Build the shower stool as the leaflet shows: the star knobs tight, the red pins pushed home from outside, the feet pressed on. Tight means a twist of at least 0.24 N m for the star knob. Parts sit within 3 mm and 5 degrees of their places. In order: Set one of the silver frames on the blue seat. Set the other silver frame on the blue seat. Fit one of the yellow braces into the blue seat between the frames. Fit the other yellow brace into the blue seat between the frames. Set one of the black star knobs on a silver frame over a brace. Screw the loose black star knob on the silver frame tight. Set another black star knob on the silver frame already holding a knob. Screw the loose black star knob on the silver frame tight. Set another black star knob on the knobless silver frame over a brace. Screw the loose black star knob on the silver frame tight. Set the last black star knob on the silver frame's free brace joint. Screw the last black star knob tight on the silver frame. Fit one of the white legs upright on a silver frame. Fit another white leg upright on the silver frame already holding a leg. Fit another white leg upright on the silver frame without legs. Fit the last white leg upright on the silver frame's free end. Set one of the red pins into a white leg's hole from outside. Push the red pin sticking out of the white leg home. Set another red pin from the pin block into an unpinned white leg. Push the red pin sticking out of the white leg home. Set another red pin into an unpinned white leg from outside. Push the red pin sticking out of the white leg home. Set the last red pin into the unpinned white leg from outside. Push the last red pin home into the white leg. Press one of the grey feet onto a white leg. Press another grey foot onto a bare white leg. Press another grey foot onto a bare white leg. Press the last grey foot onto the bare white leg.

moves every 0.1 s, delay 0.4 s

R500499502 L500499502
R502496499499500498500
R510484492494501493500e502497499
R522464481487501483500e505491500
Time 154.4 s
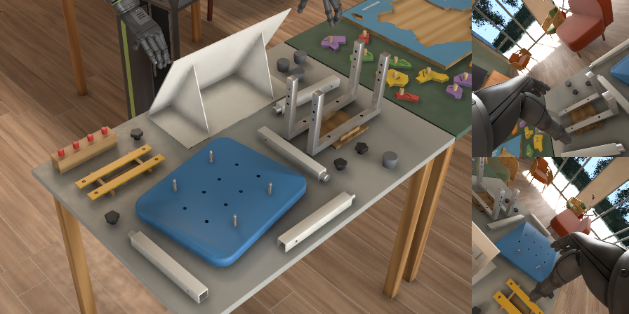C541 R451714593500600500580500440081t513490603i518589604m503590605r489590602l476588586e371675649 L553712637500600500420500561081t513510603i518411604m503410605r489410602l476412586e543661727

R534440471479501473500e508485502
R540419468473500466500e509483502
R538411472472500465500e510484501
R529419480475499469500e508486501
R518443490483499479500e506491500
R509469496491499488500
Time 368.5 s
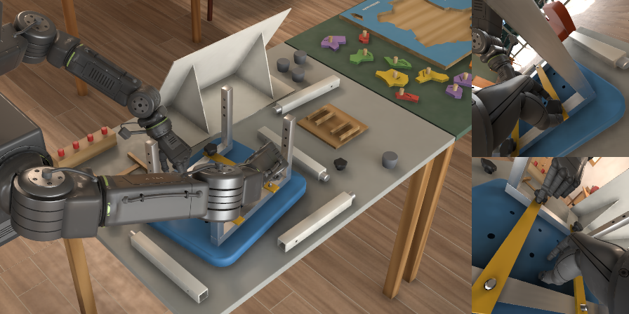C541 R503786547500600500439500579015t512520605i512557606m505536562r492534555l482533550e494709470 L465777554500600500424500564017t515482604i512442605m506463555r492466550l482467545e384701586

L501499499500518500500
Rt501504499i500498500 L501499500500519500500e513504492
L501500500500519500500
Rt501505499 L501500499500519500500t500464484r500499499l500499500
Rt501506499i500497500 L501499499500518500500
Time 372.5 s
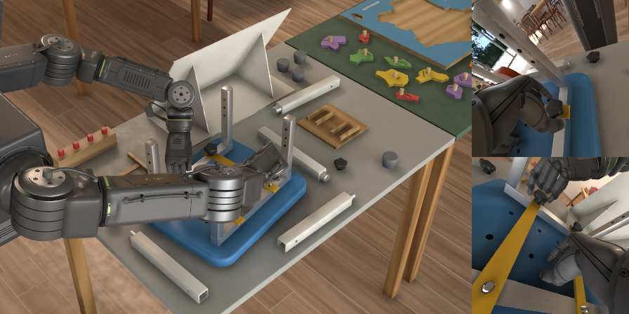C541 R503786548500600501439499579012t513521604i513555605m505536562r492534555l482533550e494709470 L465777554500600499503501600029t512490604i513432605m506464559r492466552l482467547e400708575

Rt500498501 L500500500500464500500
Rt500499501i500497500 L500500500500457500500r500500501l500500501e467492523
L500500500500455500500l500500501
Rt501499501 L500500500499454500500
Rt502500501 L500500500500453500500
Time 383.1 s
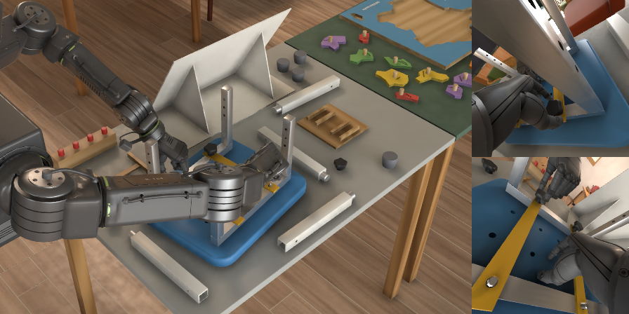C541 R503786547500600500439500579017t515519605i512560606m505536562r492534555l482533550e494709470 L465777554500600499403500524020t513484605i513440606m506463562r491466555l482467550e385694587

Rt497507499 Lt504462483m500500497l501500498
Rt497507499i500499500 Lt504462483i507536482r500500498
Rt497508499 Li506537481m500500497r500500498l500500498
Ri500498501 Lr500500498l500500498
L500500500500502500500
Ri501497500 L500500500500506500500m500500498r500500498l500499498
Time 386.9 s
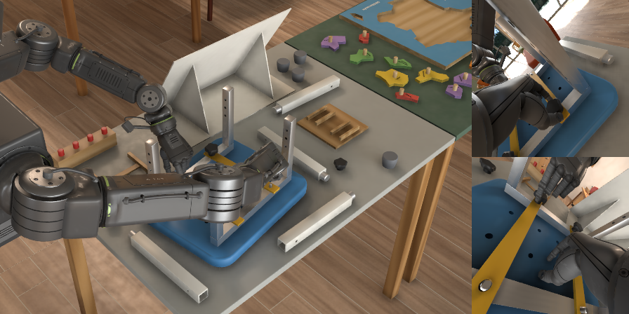C541 R503787548500600501439499579012t514521604i513555605m505536562r492534555l482533550e493709470 L465777555500600499436500577016t516480604i512441605m506462553r492464547l482465543e385704585

Rt498504500
Lt495476491i505528489
R499500499t498504499 Lt498494499i501507499
Rt498504499 Lt500501500i500499500
Rt498504499 Li500498500
Lt499501500i500498500
Lt499501500i500498500
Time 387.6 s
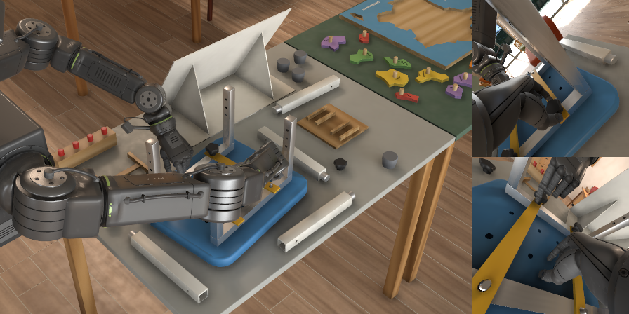C541 R503786548500600501439499579012t513522605i513555605m505536562r492534555l482533550e494709470 L465777555500600499434500575017t515481604i512441605m506462553r492464547l482465543e384704585

Lt498507500i500494500m500501502r500500501l500500501
Lt498511500i501491500m500500505r500502505l501502504
Rt500502499 Lt499508500i501494500m500500505r500501504l500501503
Lt499503500m499500505r500502504l500502504
Lm499500504r500501504l500501503
Lt500499500m500501504l501501503
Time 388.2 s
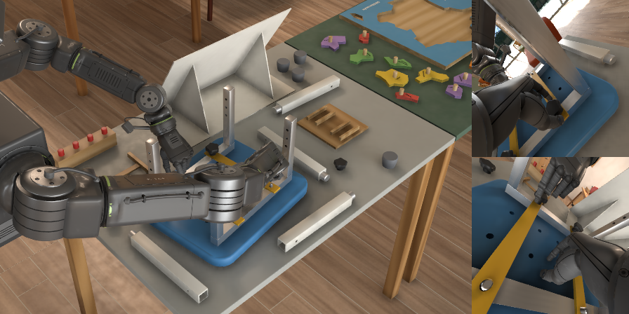C541 R503786548500600501439499579010t512524605i513555605m505536562r492534555l482533550e494709470 L465777555500600499435500576023t514485604i512436605m506462553r492464547l481465543e385704585

Rt501500500 Lt500499500r500500503
L499499499l500500501
Ll500500501
Rt501499501
hold
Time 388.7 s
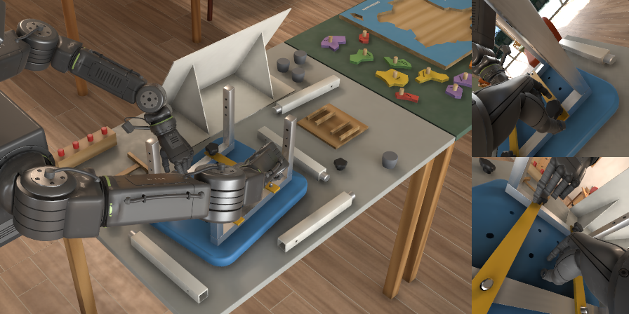C541 R503787548500600501439499579009t512525604i513555605m505536562r492534555l482533550e494709470 L465777555500600499435500576033t513492605i513430605m505463560r492467553l482467548e385704585

Rt501498501
hold
L499499498
Rt501497500
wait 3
R499488499t501492501i500505501 L499490500
R498475499t501485500i500511500 L498479502
R494458498t500483500i500515500 L495468510
R489447497t499484500i500517500e514462484 L491464520
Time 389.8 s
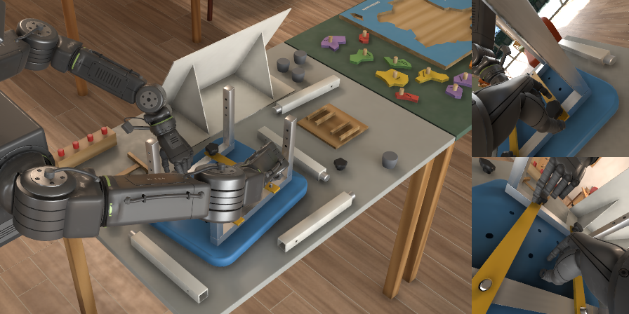C541 R503786548500600501439499579010t513523604i513555605m505536562r492534555l482533550e494709470 L465777554500600499435500576032t513491605i513430605m506464562r492467555l482467550e385704585

R484439497i500512500e514458484 L486465534
R480434496i500507500e511454484 L482469545e478486510
R477432496e509454484 L480473552e477488509
R476431495e505455484 L480474554
R475432495e502458486 L480476551
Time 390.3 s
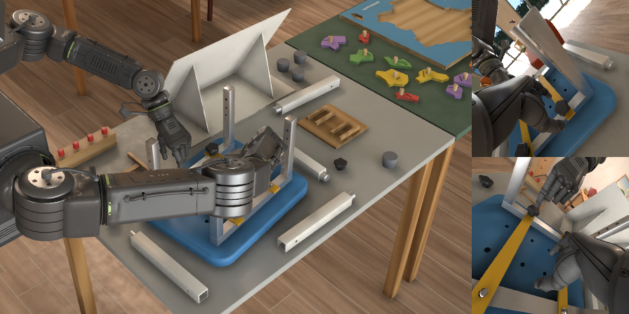C541 R501773548500600501439499579039t513504605i513573605m505536562r492534555l482533550e498701466 L463767559500600500435500576032t513491605i513430605m506464562r492467555l482467550e381699587

R474433495500501501500e500460486 L482478546
R468436494500503501500e497458489 L486482537
R461441492500505501500 L489486527
R451451490499508501500 L493492515
R443461489499511500500
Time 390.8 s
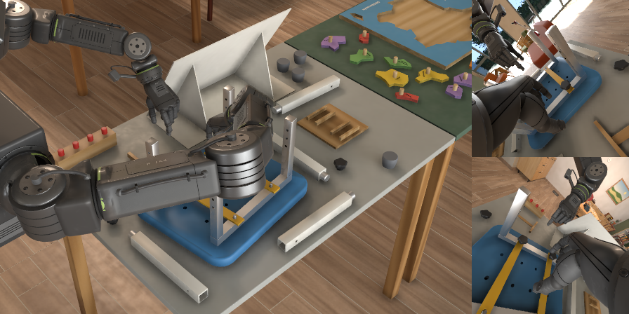C541 R492744546500600501439499579044t512500605i513578605m505536562r492534555l482533550e501681458 L455756580500600499435501576032t513491605i513430605m506464562r492467555l482467550e371694591

R435474488499514500500e480447500
R431484488500516500500
R430493487500518501500e461437517
R430499486500519501500e453439525
R433507485499518501500e458457529
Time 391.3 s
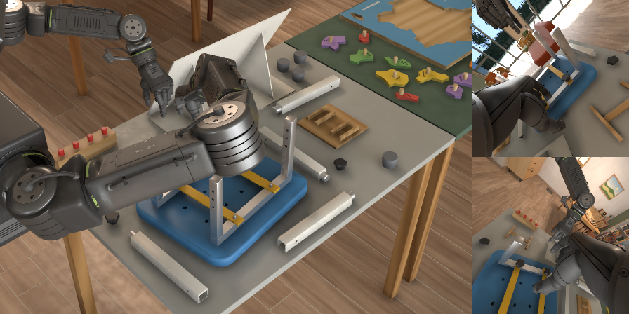C541 R474723543501600501448500586044t512500605i513578605m505536562r492534555l482533550e499662452 L452752590500600499435501576032t513491605i513430605m506464562r492467555l482467550e368692592

R436514485499516502500e476484532
R444527488499514502500
R453540491500513502500
R466552495501510501500
R478561497502506501500
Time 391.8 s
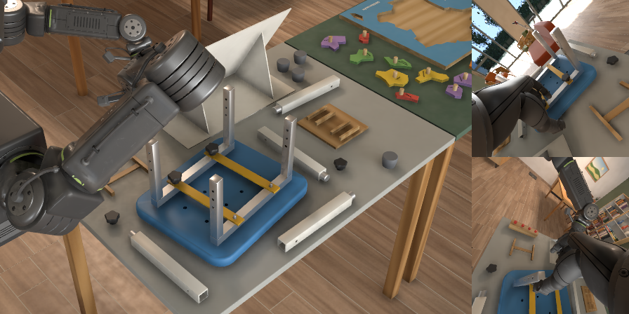C541 R445721537502600500472501596044t512500605i513578605m505536562r492534555l482533550e482636459 L451752590500600499435500576032t513491605i513430605m506464562r492467555l482467550e368692592

R488566498502503501500e521580531
R495569498
R498570498e516585511 L500499498
R500569498e510580505
R500564498
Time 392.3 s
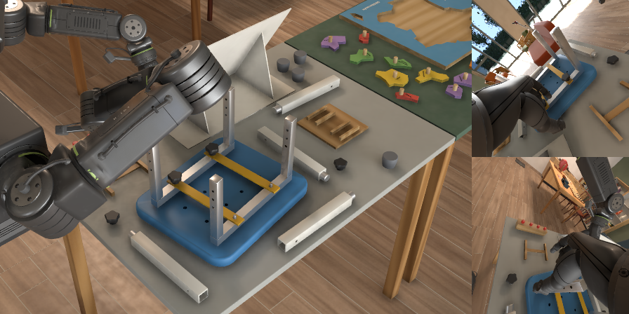C541 R428741534501600499486501599044t512500605i513578605m505536562r492534555l482533550e484651477 L452752590500600499435500576032t513491605i513430605m506464562r492467555l482467550e368692592

R501559498
R501548498e500554492
R501538498e500542491
R501524498e500528492
hold
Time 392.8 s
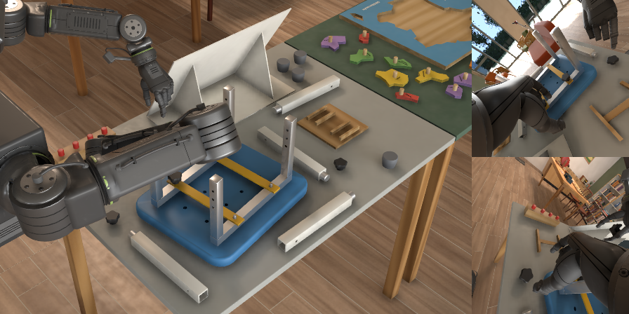C541 R427770534500600500487500599044t512500605i513578605m505536562r492534555l482533550e490685483 L452752590500600499435500576032t513491605i513430605m506464562r492467555l482467550e368692592

hold
hold
hold
R500504499t500502500i500496500
R500508499t500503500i500495500
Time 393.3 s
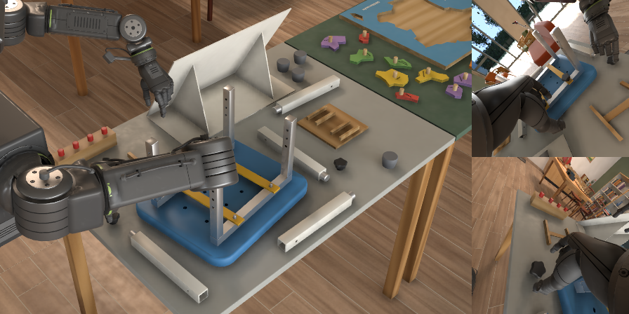C541 R428783534500600500487500599044t512500605i513578605m505536562r492534555l482533550e490701481 L452752590500600499435500576032t513491605i513430605m506464562r492467555l482467550e368692592

R500512498t500503500i500495500
R500514498t500503500i500495500
R501514499t500503500i500495500
R500514499i500495500
R500511499t500503500i500495500
R500510499t500503500i500495500
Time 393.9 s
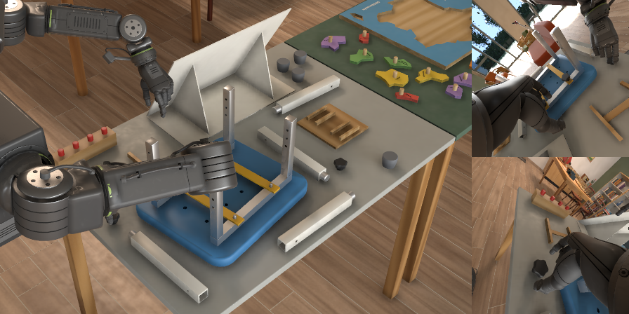C541 R428786534500600500487500599039t512503605i513572605m505536562r492534555l482533550e490703481 L452752590500600499435500576032t513491605i513430605m506464562r492467555l482467550e368692592

Rt500503500i500495500
Rt500503500i500495500
Rt500504500i500495500
Rt500504500i500495500
Rt500505500i500495500
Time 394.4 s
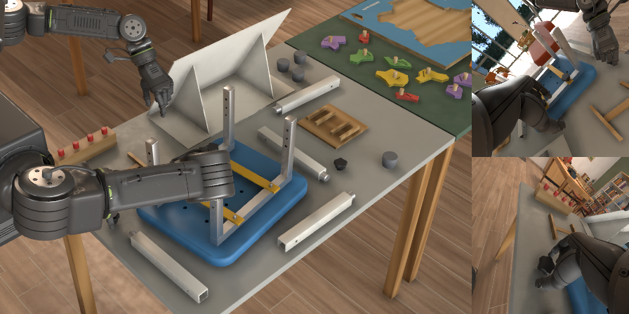C541 R428791534500600500487500599031t512507605i513565605m505536562r492534555l482533550e489708480 L452752590500600499435500576032t513491605i513430605m506464562r492467555l482467550e368692592

Rt500505500i500495500
Rt500505500i500494500
Rt500504499i500496499
Rt501509498i502491497m500500498r500500499l500500499
Rt501515497i502486495m500500497r500500497l501500498
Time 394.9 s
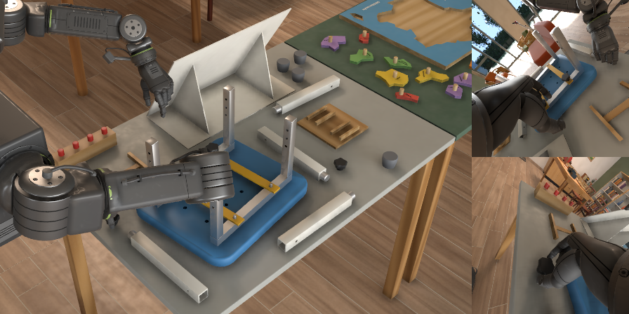C541 R428791534500600500487500599021t512513605i513557606m505536562r492534555l482533550e489709480 L452752590500600499435500576032t513491605i513430605m506464562r492467555l482467550e368692592

Rt501516497i502485495
Rt501516497m500500497l501500498
R500500499r500500498l500500498
Rm500500497r500500498l500500498
Rr499500498l500500498
hold
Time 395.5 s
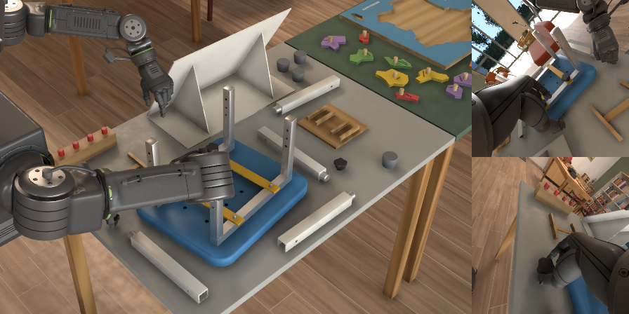C541 R428791534500600500487500599020t513514604i513556605m505537560r492534553l482533548e489709480 L452752590500600499435500576032t513491605i513430605m506464562r492467555l482467550e368692592

Rm500500498r500500498l500500498
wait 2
R500489499m500501498r500501499l500501499e502489503 L507503492501504497500t500494500i500506500
R500476499 L515507485503508495500t500489500i500511500
R500460499500501500500 L524513476504512491500t500488500i500512500
R500448498500503500500e508461502 L530516471505515489500t500496500i500502500
R499439498500504500500r499501499l500501499e508452502 L534518467506517487500t500491498i501510498m500500499r500500499l500500499
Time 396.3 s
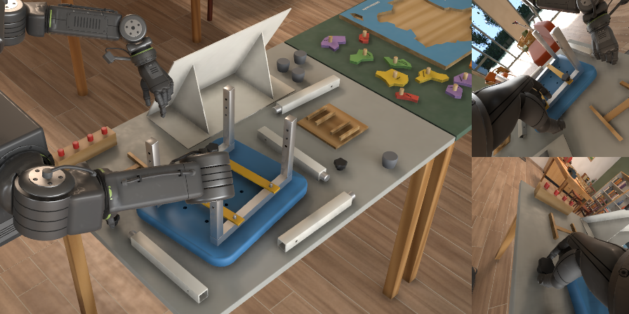C541 R428792534500600500487500599019t512514604i512555605m506537555r492534549l482533544e489709480 L452752590500600499435500576032t513491605i513430605m506464562r492467555l482467550e368692592

R499434499500504500500 L535519466506518487500t499500500i500503500m500500501r499500500l501500500
R499431499499505500500 L535520466506518486500t500499500i500502500l501500500
R500430499499505500500 L535520466506519486500t501487496i502512496m500500499r500499499l500500499
R503430499500505500500e501443490 L536520466506518486500t500499500i499500500m499500500r500500501l500500501e533518480
R509432501500505500500 L535521466506518487500t501493498i501507498m500500499r501500500l500499500
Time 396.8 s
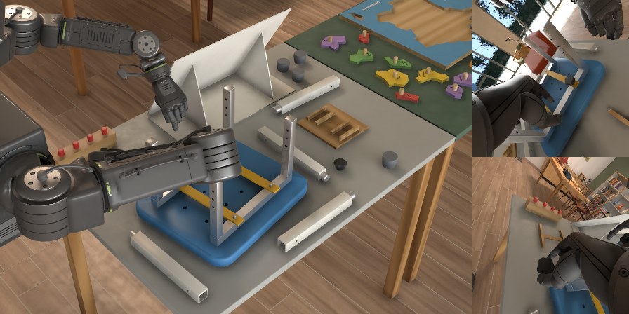C541 R428772534500600501490499599020t512514604i512555605m506538553r492535548l482534543e491696481 L464758580514599504451503587012t513478604i513444605m506464561r492467555l482467550e376697590

R520437503500506500500 L531524469506516488500t501484494i502516493m500500498r500500498l500499498
R533445506500507500500 L526527474505513489500t499504501i499495501m500500501r500499500l500500501
R546458508500507500500 L517528483503508493500t499509503r500500501l500501501
R557471511500506500500e509481459 L508525491502504496500l500500501
R563484512500506500500e510491462 L502516497
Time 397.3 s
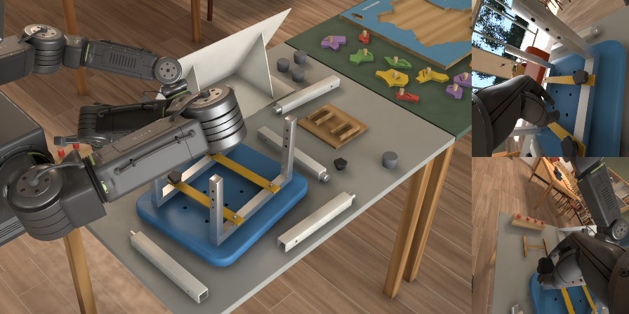C541 R430743534500600500497500600020t512514604i512555605m506538553r491535547l482535543e492673478 L480767566534594506477502597002t513472603i514451603m505464562r492466555l482467550e390705582

R566493513500506499500e509499468
R567497513500505499500e508504474
R568499513500505499500e507506479
R568500512500505500500e506508484
R567502512500506500500e505509490
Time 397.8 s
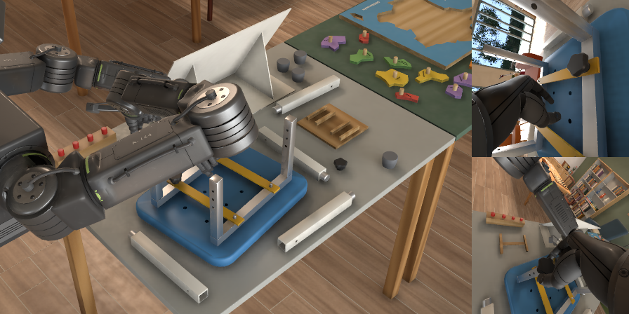C541 R452729539499600500507500600020t512514604i512555605m506538553r491535547l482535543e496661462 L486777561542591506487500599010t512477604i513445605m505464563r492466556l482467550e397713575

R566507512500506499500e504511497
R565512512500506499500
R562521512501506499500
R559530511501506499500
R553539510500507499500
